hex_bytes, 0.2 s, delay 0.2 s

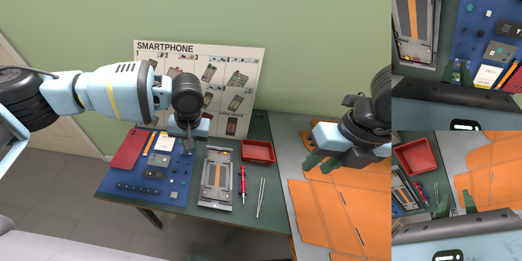R 284 325 173, 0 100 0, 99 0 -17, 30. L -19 408 284, 0 100 0, -99 0 17, 16. Base. Head 9 49. Camera 443, 0 75 66, 100 0 0

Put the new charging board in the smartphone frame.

800800800800800800BA6800801851800800800D88800800800800800
